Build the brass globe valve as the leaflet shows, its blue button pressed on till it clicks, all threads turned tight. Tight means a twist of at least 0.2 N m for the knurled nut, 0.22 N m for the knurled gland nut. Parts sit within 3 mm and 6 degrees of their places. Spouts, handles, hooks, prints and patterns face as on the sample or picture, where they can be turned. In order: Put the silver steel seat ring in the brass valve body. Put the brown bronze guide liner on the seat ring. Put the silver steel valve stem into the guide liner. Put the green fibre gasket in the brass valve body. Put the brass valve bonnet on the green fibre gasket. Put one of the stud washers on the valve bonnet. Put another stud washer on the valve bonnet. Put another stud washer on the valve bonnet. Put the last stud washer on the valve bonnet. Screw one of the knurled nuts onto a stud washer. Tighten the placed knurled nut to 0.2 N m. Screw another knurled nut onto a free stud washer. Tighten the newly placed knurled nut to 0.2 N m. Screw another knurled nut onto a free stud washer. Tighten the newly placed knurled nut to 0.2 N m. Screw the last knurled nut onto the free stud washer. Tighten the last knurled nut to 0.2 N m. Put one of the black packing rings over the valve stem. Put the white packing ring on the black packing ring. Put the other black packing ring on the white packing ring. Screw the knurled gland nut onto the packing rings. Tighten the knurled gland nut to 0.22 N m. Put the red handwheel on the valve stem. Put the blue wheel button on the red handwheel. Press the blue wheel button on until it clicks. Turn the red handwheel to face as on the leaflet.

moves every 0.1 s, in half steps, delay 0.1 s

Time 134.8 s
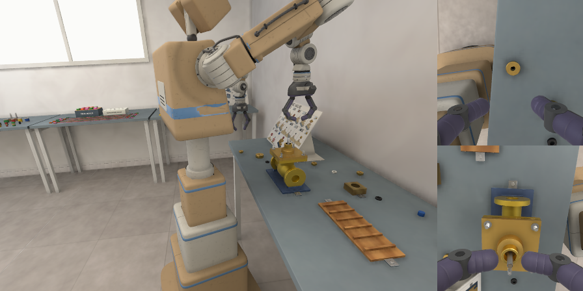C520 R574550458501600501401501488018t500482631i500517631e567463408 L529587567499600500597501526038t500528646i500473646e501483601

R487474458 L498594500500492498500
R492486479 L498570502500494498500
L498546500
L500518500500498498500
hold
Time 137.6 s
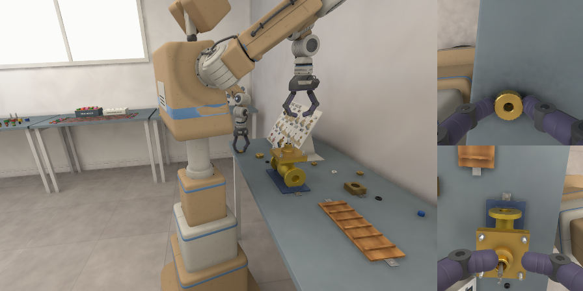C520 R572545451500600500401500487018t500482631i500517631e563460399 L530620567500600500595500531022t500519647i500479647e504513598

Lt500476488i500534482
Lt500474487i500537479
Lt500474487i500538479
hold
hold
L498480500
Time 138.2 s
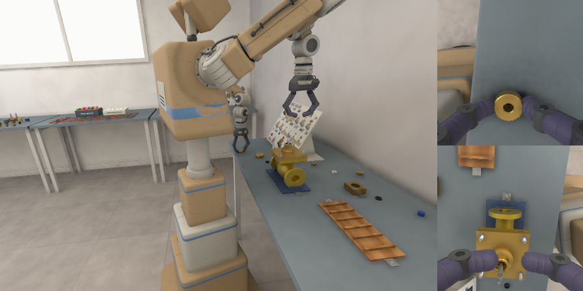C520 R572545451500600500401500487018t500482631i500517631e563460399 L530620567500600500595500531019t500517646i500481646e504513598

L498460498500498498500
L499440492500486498500
L498424486500474500500
L498416480500466502500
L498410480500464502500
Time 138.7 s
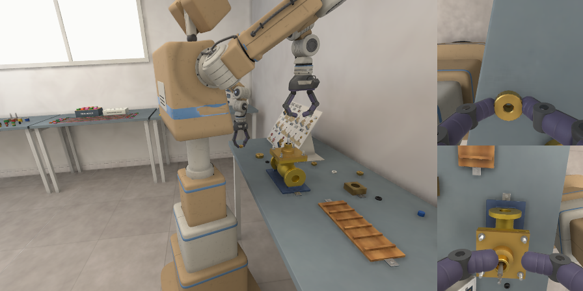C520 R572545451500600500401500487018t500482631i500517631e563460399 L530609566501600500592499540019t500517646i500481646e503507600

L498408480500464502500
L498408480500464500500e502440496
L498408478500464500500e505436489
L498408478500462502500e504424484
L498410478500462502500e500416480
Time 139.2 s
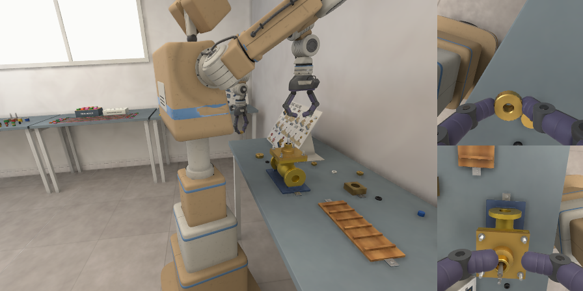C520 R572545451500600500401500487018t500482631i500517631e563460399 L530585560501600500573499568019t500517646i500481646e503492600

L496410479500464502500e494416477
L498414480500466502500e490432481
R496498500 L498424482500470502500e490448485
L498440486500478500500e491462487
L499462492500486500500e493472491
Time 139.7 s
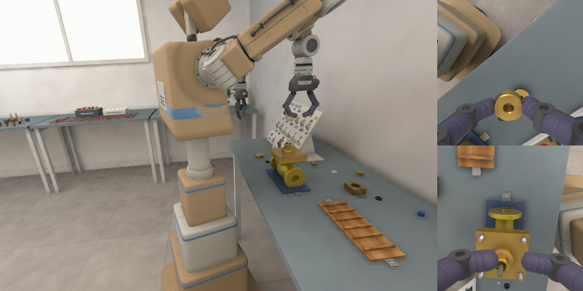C520 R572545450500600500401500487018t500482631i500517631e563460399 L530563555500600500548500588019t500517646i500481646e501472596

L498482496e499488494
Le500496498
hold
hold
hold
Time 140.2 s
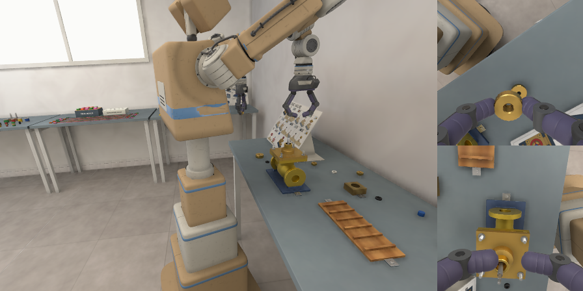C520 R572545451500600500401500487018t500482631i500517631e563460399 L530558554500600500543500590019t500517646i500481646e500468594

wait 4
L496498500 B500500499
B500501494
B500503487
L498498500 B500505480
B499506473
B499507466
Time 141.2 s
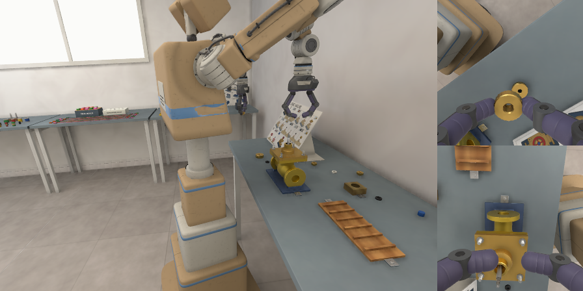C520 R571545448500600500400500490018t500482631i500517631e560460397 L532558553500600500546500589019t500517646i500481646e504468594

B500508459
B500509454
B499511447
B499512442
B500513437
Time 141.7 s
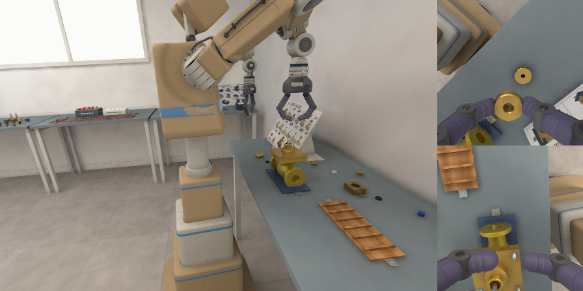C520 R563545438500600500400500506018t500482631i500517631e544460389 L541558547500600500559500581019t500517646i500481646e520468593

B500513433
B499514429
B499515425
B499517421
B500517419
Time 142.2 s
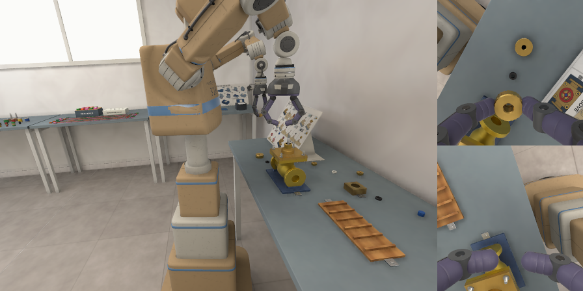C520 R547545424500600500405500531018t500482631i500517631e517460381 L553558535500600500577500563019t500517646i500481646e544468584

B500517418
B500517416
B499517414
B499518413
B500518412
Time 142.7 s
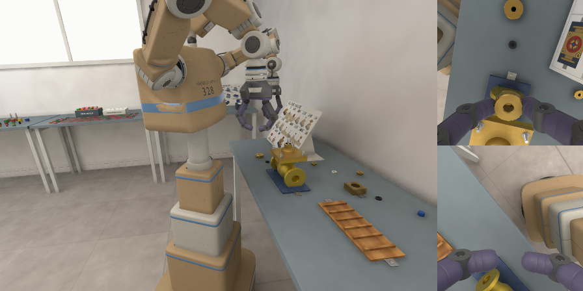C520 R524545413500600500419500558018t500482631i500517631e482460381 L564558517500600500593500537019t500517646i500481646e570468567

B500518414
B500517416
B499517418
B499516420
B500516422
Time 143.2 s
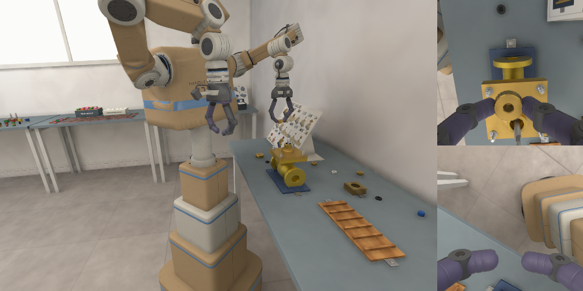C520 R501545409500600500439500579018t500482631i500517631e448460393 L568558498500600500600500509019t500517646i500481646e590468541

B500515428
B499514432
B499513436
B500512440
B500511446
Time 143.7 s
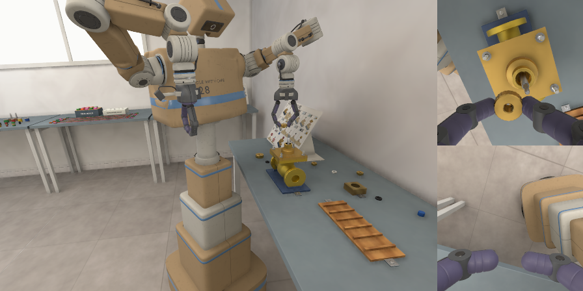C520 R476545413500600500465500593018t500482631i500517631e424460410 L567558478500600500598500479019t500517646i500481646e599468516

B499510451
B499509457
B500507464
B500506471
B500505478
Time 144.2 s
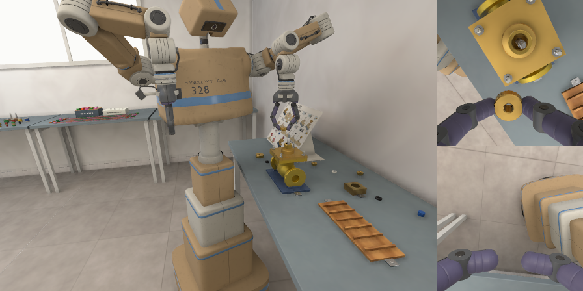C520 R462545419500600500481500598018t500482631i500517631e410460425 L563558467500600500593500463019t500517646i500481646e602468498

B500503484
B500502491
hold
hold
hold
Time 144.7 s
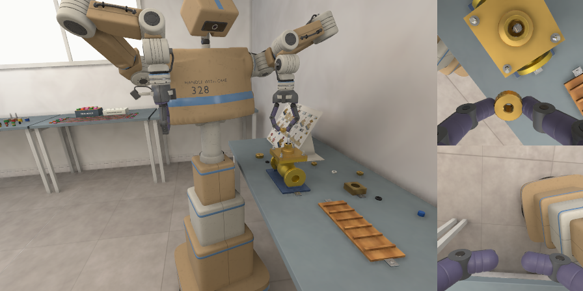C520 R459545420500600500486500599018t500482631i500517631e407460429 L562558463500600500591500458019t500517646i500481646e602468493

hold
L500514504500494500500
L499534506500486500500
L499554510500478500500
L499564510500472500500
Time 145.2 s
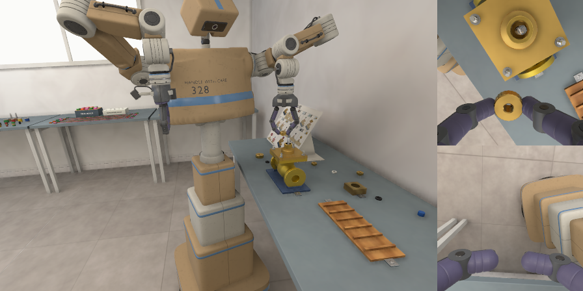C520 R459545420500600500486500599018t500482631i500517631e407460429 L562562464500600500593500462019t500517646i500481646e603471492

L499556510500476500500
L499536506498484500500
L498516504498492500500
L498504504
hold
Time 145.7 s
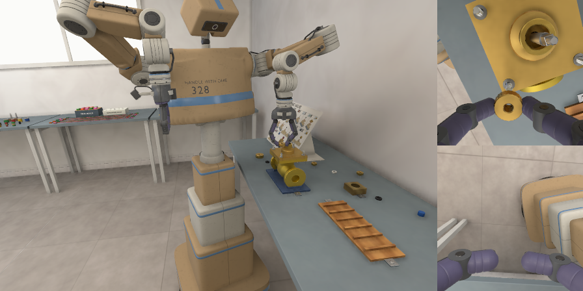C520 R459545420500600500486500599018t500482631i500517631e407460429 L562574465500600500598500479019t500517646i500481646e603480488

hold
L500512502500500502500
L502528502
L502532502500500502500
L500524502500500502500
L500520502
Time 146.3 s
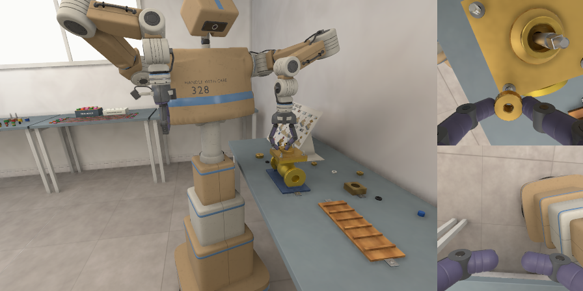C520 R459545420500600500486500599018t500482631i500517631e407460429 L562578465499600500598501479019t500517646i500481646e604484488

L500516504
L498514504
L498512502
L500506502
hold
